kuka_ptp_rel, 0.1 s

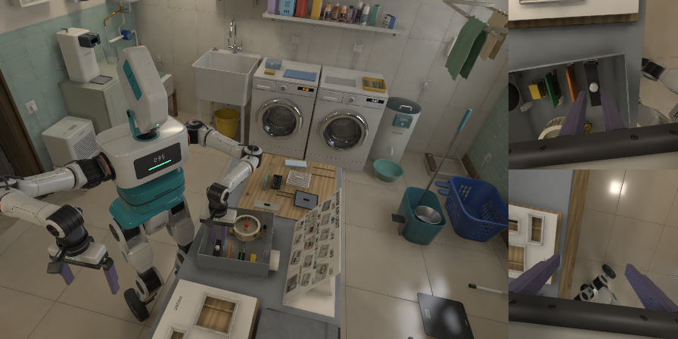R joints 142 58 -129 86 -66 100 -104, 449 -410 269, 0 0 -100, -82 -58 0, 128. L joints 88 18 -83 89 -92 97 20, 463 41 105, -1 1 -100, -79 -62 0, 27. Torso joints 362. Base. Camera 1095 -477 1105, -53 58 -61, 70 71 7

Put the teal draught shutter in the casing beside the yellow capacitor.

L: PTP_REL {A1 0.30, A2 3.56, A3 0.75, A4 3.83, A5 0.93, A6 0.81, A7 0.36}
